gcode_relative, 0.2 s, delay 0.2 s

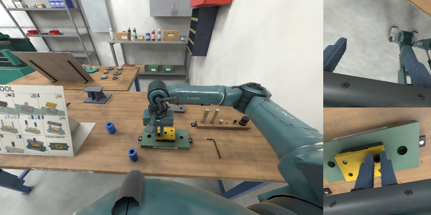R 387 -68 78, -1 0 -100, 25 97 0, 12. L 272 389 134, 0 0 -100, 0 -100 0, 97. Base. Head -13 41. Camera 110 -19 472, 73 -16 -66, -22 -98 0

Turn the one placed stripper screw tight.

T1 G91 G1 X0.0 Y0.0 Z0.0 A0.1 B0.2 C-24.0 S0.0
